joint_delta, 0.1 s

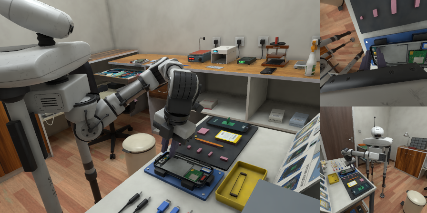R joints -32 114 75 111 50 106 39, 555 -171 43, -23 17 -96, 78 -55 -29, 17. Torso joints 380. Base. Camera 601 -732 419, -9 92 -38, 99 7 -9

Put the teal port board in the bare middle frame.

R460490467498521519556500 B500500500
